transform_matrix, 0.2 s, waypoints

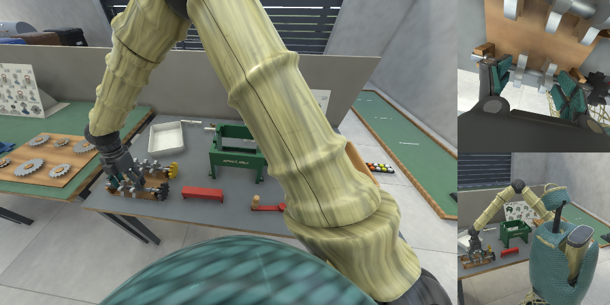R 578 242 73, -15 7 -99, -45 -89 0, 84. Base. Head -19 46. Camera 126 -26 601, 66 -23 -72, -32 -95 0
matrix: 0.881 -0.447 -0.151 0.578 -0.442 -0.894 0.072 0.242 -0.167 0.003 -0.986 0.073; gripper: 0.084
base: 0.000 0.000 0.000
head: -0.331 0.799

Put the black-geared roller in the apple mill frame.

matrix: 0.881 -0.447 -0.151 0.578 -0.442 -0.894 0.072 0.242 -0.168 0.003 -0.986 0.074; gripper: 0.045
